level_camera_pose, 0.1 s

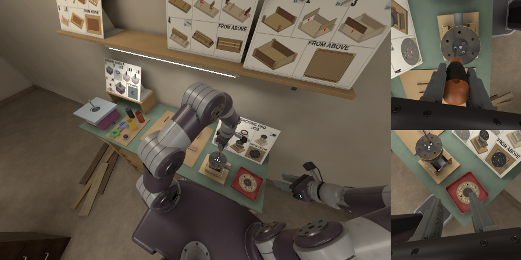R 380 595 171, -29 82 49, 87 1 50, 44. L 154 646 381, 0 100 1, -67 1 -74, 33. Base. Camera 975, 0 80 61, 100 0 0
R595649293471582549587501550044 L539662345500600501433501426033 B500500500

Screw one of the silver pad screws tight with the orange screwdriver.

L539661345501600501477501403000
